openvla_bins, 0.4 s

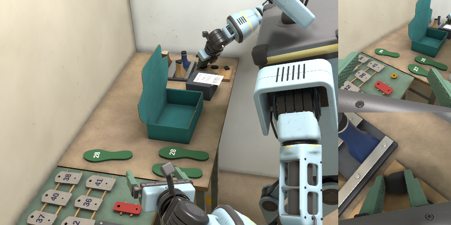R 161 -233 1813, -25 41 88, 81 -41 41, 32. L -36 148 898, -33 -32 89, 94 -1 34, 110. Base. Camera 934, -8 -80 -59

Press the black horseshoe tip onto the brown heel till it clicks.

128 123 124 128 128 128 1 128 128 128 128 128 128 255 128 128 128
